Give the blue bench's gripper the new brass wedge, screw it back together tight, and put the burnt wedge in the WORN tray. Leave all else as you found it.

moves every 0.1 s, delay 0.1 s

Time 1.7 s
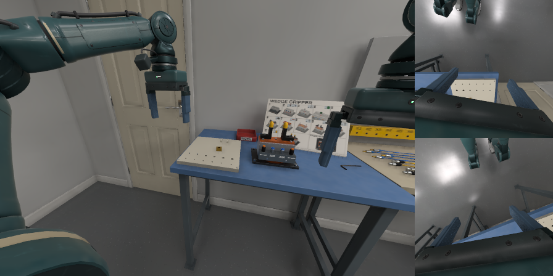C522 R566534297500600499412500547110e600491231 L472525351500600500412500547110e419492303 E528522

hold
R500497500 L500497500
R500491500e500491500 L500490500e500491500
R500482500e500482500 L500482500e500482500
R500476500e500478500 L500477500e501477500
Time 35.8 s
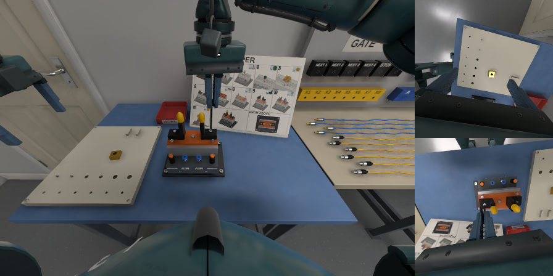C543 R503544327500600500400500507004e572501301 L404548314500600500500500600110e369518252 E500543

R497500501500555500500
R497500502500555500500
R497500503500555501500e495488493
R498500503500555501500
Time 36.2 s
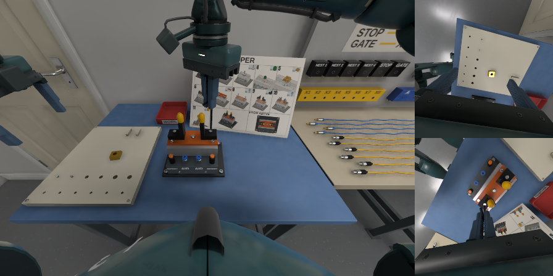C543 R501544327501600500438501578004e570496298 L404549315500600500500500600110e369519252 E500543

R499500503500555501500
R499500504500555500500
R500500504500556500500
R501500503500556501500
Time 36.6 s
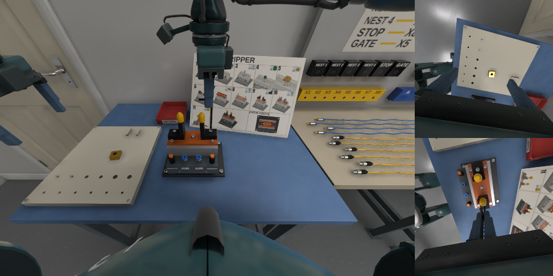C543 R501544329500600500516500599004e568491295 L404548314500600500500500600110e369518252 E500543

R502500503500555501500
R502499503500555500500
R503500502500555500500e494486489
R503500501500555500500
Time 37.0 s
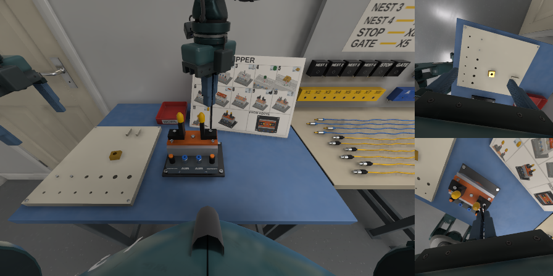C543 R502544330500600500584500554004e566486292 L404548314500600500500500600110e369518252 E500543

R503500501500555500500
R504500501500555500500
R504500500500556501500e493485485
R503500498500556501500
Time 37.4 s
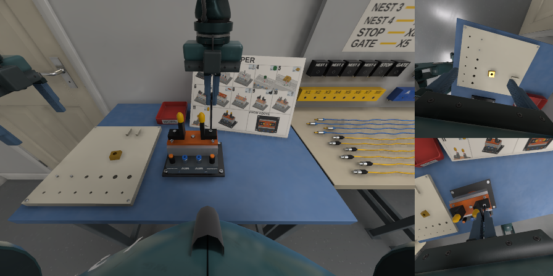C543 R503544331500600500597500475004e564480286 L404548314500600500500500600110e369518252 E500543

R503499498500555500500
R503500497500555500500e496493492
R502500497500551500500e502499498
R501500498499532501500
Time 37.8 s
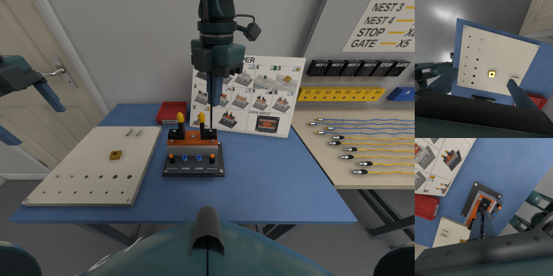C543 R505544330500600501546501411004e562477282 L404548315500600500500500600110e369518252 E500543

R500500500499512500500
R500500500500502500500
hold
hold
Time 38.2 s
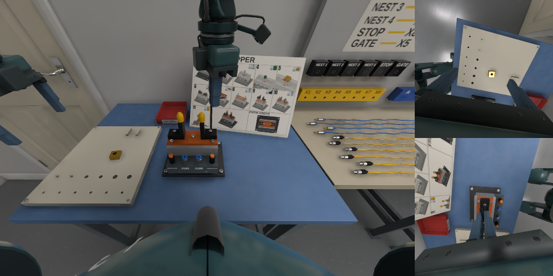C543 R505544329500600500529500404004e562477282 L404548315500600500500500600110e369518252 E500543

R500503501500496500500
R500507501500493500500
R500509500500494500500
R500507500501491500500
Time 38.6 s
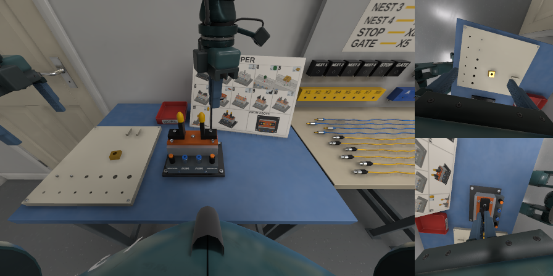C543 R505546329499600500535500406004e563478283 L404548315500600500500500600110e369518252 E500543

R499504502501472500500
R498501503500452499500
R498501503500443499500
R497501503500441500500
